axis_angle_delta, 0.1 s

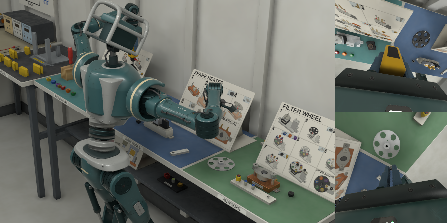R 300 -344 154, 1 -1 -100, -72 -70 0, 8. L 455 440 318, 1 -1 -100, 1 -100 1, 42. Base. Camera -1164 -1773 1193, 59 69 -42, 77 -64 1

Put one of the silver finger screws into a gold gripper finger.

right position: 0.4 4.5 0.0; rotation: 0.00 0.00 1.00 15.0; gripper: 0.0
left position: 0.0 0.0 0.1; gripper: 3.2
base: 0.0 0.0 0.0
